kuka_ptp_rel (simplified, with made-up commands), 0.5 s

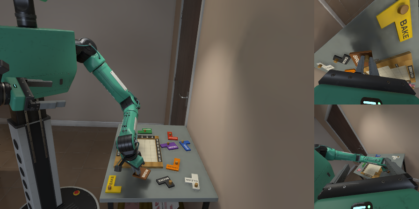R joints 16 19 -1 137 -88 82 -9, 411 -88 518, 11 98 -17, 94 -16 -30, 110. L joints 32 26 -59 90 26 -103 136, 524 210 76, 1 35 -94, -100 5 0, 14. Torso joints 809. Base. Camera 1020 -366 727, -54 77 -36, 80 60 7

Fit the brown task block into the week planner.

R: PTP_REL {A1 0.01, A2 0.00, A3 0.00, A4 -0.06, A5 0.01, A6 0.00, A7 -0.04}
L: PTP_REL {A1 -2.07, A2 10.95, A3 -3.72, A4 9.58, A5 -0.71, A6 8.86, A7 -15.70}
L: GRIP(0.0)
